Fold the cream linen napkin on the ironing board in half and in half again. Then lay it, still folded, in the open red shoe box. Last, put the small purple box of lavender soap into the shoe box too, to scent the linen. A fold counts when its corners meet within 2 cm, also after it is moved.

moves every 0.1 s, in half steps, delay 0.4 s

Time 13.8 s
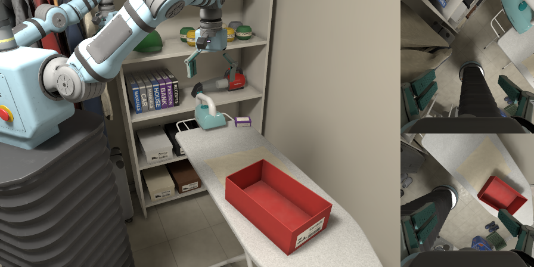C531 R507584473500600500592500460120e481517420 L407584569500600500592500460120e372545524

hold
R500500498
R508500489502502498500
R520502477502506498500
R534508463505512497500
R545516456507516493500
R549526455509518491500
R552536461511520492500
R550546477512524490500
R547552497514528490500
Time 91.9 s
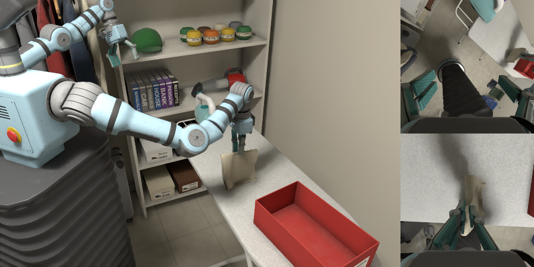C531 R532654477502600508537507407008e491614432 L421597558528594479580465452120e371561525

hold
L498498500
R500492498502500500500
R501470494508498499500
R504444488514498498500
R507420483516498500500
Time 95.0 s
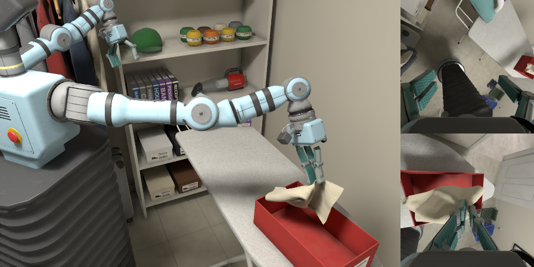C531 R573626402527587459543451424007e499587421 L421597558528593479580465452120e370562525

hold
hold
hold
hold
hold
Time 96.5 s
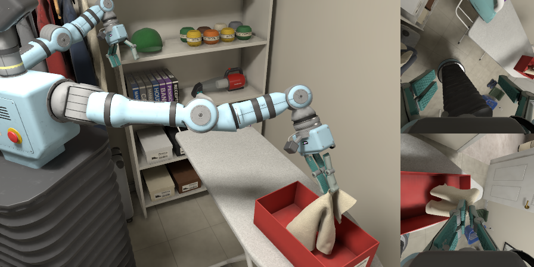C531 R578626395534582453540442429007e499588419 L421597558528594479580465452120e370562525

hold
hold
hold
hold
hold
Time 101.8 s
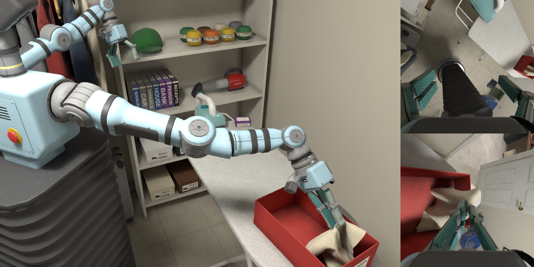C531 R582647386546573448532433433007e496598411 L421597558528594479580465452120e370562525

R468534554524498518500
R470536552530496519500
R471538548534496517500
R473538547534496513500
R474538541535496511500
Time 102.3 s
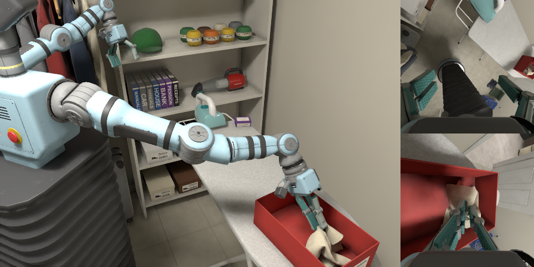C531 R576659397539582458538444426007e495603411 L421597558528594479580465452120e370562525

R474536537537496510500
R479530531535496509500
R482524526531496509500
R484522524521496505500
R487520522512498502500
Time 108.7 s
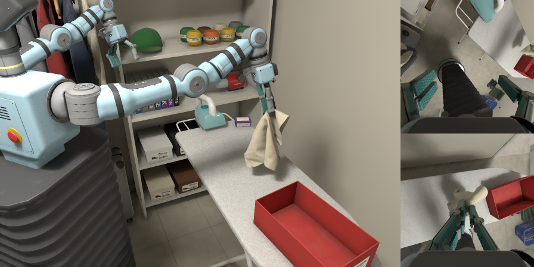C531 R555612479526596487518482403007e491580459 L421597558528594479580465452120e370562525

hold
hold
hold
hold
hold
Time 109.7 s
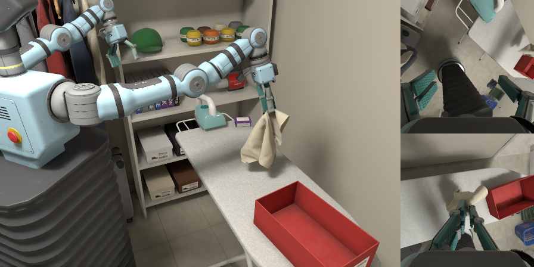C531 R555612479526596487518482403007e491580459 L421597558528594479580465452120e370562525

hold
hold
hold
hold
hold
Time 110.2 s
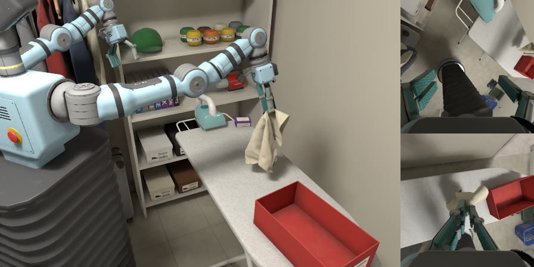C531 R555612479526596487518482403007e491580459 L421597558528594479580465452120e370562525

hold
hold
hold
hold
hold
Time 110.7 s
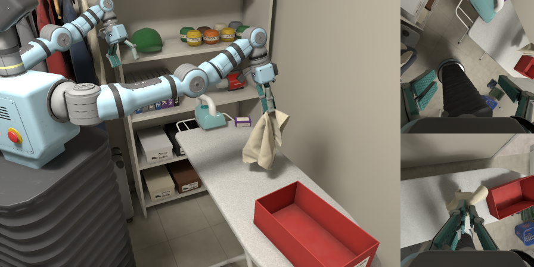C531 R555612479526596487518482403007e491580459 L421597558528594479580465452120e370562525

hold
hold
hold
hold
hold
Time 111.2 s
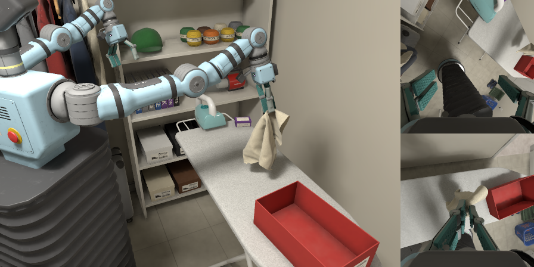C531 R555612479526596487518482403007e491580459 L421597558528594479580465452120e370562525

hold
hold
hold
hold
hold
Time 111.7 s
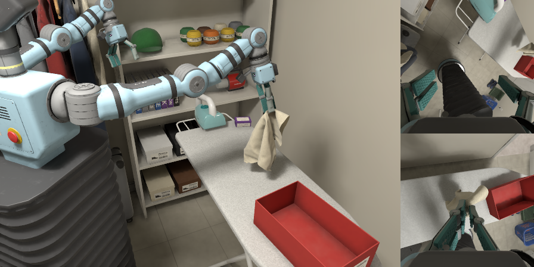C531 R555612479526596487518482403007e491580459 L421597558528594479580465452120e370562525

hold
hold
R500504500e500504500 L500504500e500508500
R500516500e500518500 L500518500e500520500
R498534500e500536500 L500536500e502540502
R498548500e500550498 L498548498e503564505
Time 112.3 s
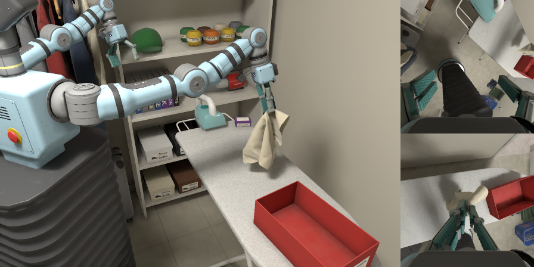C531 R555612479526596487518482403007e491580459 L421597558528594479580465452120e370562525

R500552500e500552498 L498552500e503572505
R500546500e500548500 L498548500e502556502
R500536500e500538500 L498538498e499524496
R498520500e500522502 L498522498e495502493
hold
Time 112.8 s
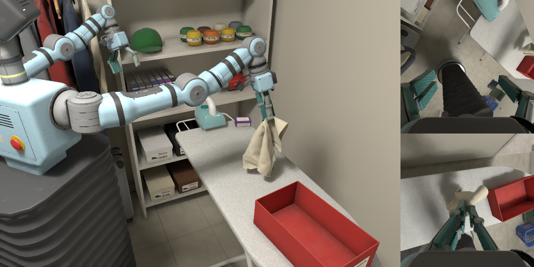C531 R555619479526596487518482403007e491587459 L421604558528594479580465452120e371570525

hold
hold
R500502500
hold
L500500500
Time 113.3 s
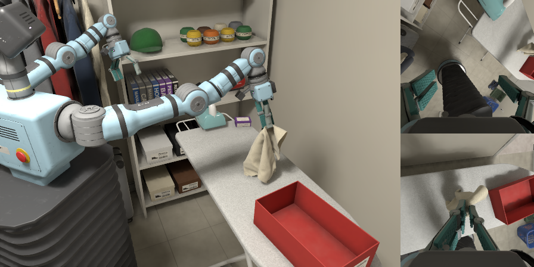C531 R555627479526596487518482403007e491595459 L421612558528594479580465452120e370577525

hold
hold
hold
hold
R512500504505496495500
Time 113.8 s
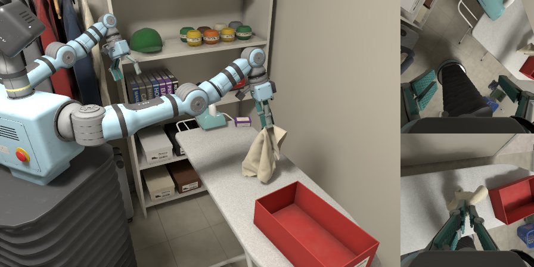C531 R555627479526596487518482403007e491595459 L421612558528594479580465452120e371577525

R527500510508492487500
R544502515513488482500
R556502518517484478500
R554502516517484482500
R540506514516486488500
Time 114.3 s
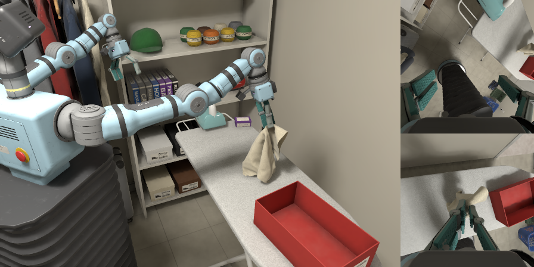C531 R557627479529595490519484403007e491595459 L421612558528594479580465452120e371577525

R498510500517490496500
R458512486516494504500
R435514478513494508500
R429516477513496510500
R422514478512496512500
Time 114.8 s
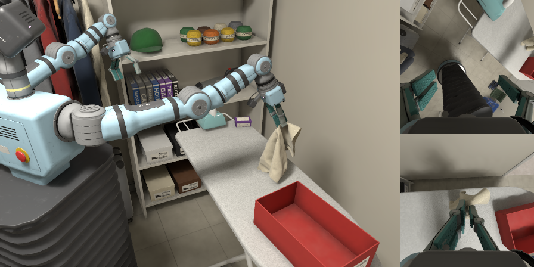C531 R568629483541591507529494405007e493596456 L421612558528594479580465452120e371577525

R420514478510496514500
R418518480504496517500
R420522482499498520500
R422530482495498519500
R424536483493498519500
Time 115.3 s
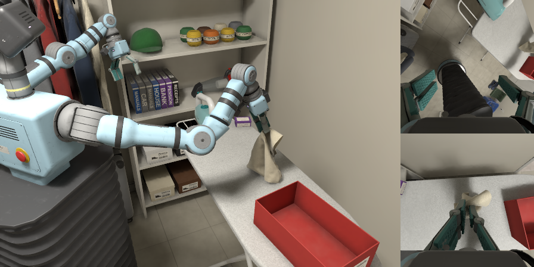C531 R550632478537591520533507406007e496616436 L421612558528593479580465452120e371577525

R429540485491500519500
R433546486491500519500
R437552489488500514500
R439558489486500510500
R445562490489500508500
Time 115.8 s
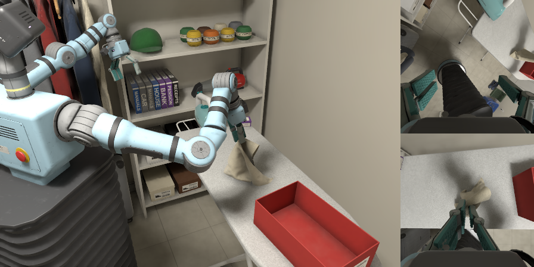C531 R530640474525595517533509406007e496616417 L421612558528593479580465452120e371577525

R451564491493500509500
R457564492495500507500
R463562492
R469560493
R475556494
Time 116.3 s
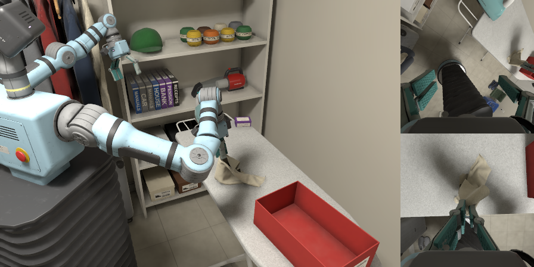C531 R514655471517598508532502405007e494620412 L421612558528594479580465452120e371577525

R481548495
R484540498
R490522499
hold
hold
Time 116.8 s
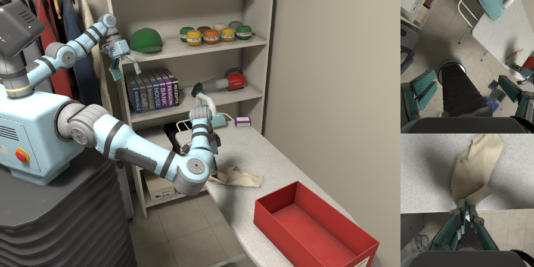C531 R506671470515599506532501405007e491626408 L421612558528594479580465452120e371577525

hold
R500500500500500500523
hold
hold
hold
hold
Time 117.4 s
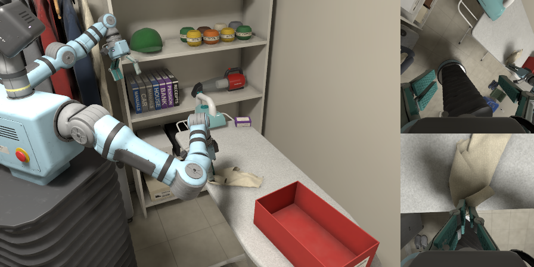C531 R504676469514599506532501405007e489630407 L421612558528594479580465452120e371577525

hold
R500484500500500502504
R500460500499500506500
R508434503499500506514
R521418507
R546428515504500501526
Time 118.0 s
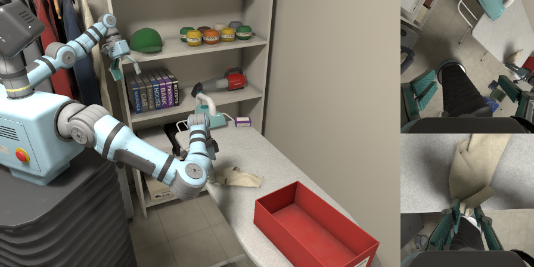C531 R504676469514599506532501405030e489630407 L421612558528594479580465452120e371577525

R575454527510498499500
R596478535512496498537
R606488538511498494500
R604492538507498491534
R600492537503498490500
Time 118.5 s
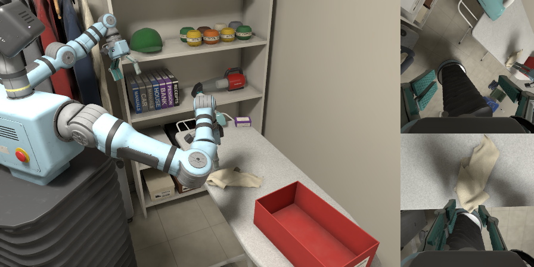C531 R508661471511599506532503405048e493622411 L421612558528594479580465452120e371577525

R586492533501500490522
R563492526499500490500
R538494516
hold
hold
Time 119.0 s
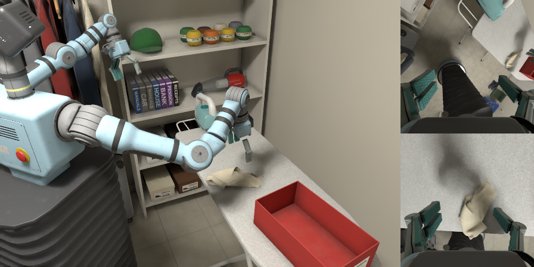C531 R536655481511598516535511407111e493625431 L421612558528594479580465452120e371577525

hold
hold
R502502498500506500497
R505504497502512502490
R507508493501520506500
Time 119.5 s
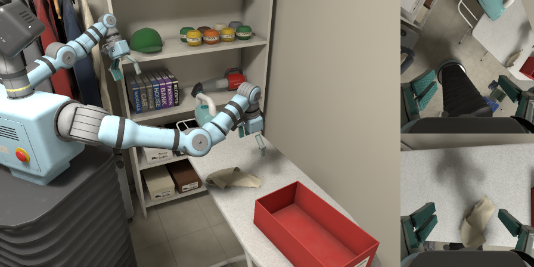C531 R545654484514598515536509407120e493622441 L421612558528594479580465452120e371577525

R507510491501526506491
R508512489501530506500
R510514487501534506489
R510514487499534504500
R508514489499534504490
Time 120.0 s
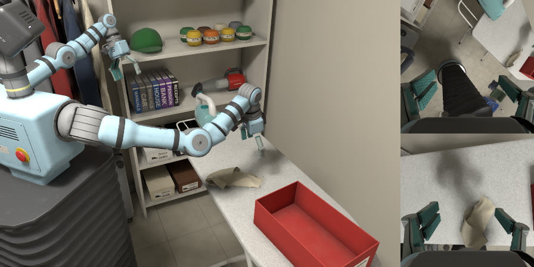C531 R546655484515598515530510405110e493621441 L421612558528594479580465452120e371577525

R508514489500536502500
R508514489500536502490
R510514487500536500500
R510512487498536500491
R508512487498534500500
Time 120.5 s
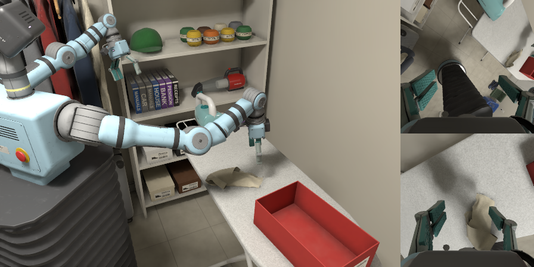C531 R549659480512599511496512401084e493620442 L421612558528594479580465452120e371577525

R508514489500536500491
R508514489500536500500
R508514489498534500490
R505514491498534498500
R505516493499534496490
